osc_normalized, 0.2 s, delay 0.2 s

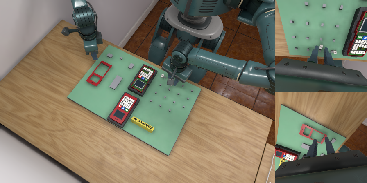R 418 -277 114, 0 0 -100, -77 -64 0, 26. L 330 63 46, 0 0 -100, -14 -99 0, 20. Base. Camera 791 139 838, -39 -21 -90, -49 87 1

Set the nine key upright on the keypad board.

[0.000, 0.000, 0.000, 0.000, 0.000, 0.000, 0.52, -0.001, 0.003, -0.080, 0.000, 0.000, 0.000, 0.64, 0.000, 0.000, 0.000]
